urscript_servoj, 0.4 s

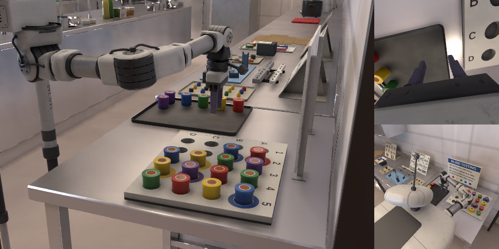R joints 21 94 -83 97 -85 96 -105, 705 242 83, -1 0 -100, 2 -100 0, 56. Torso joints 637. Base. Camera 1018 -999 487, -29 89 -34, 95 32 2
servoj([0.3679, 1.6326, -1.4525, 1.6920, -1.4877, 1.6838, -1.8297])
rq_move(126)
set_torso([0.637])
set_base([0.000, 0.000, 0.0000])

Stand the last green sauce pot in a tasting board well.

servoj([0.1450, 1.6403, -1.4710, 1.6344, -1.4862, 1.6643, -1.6656])
set_torso([0.639])
set_base([0.000, 0.000, 0.0001])
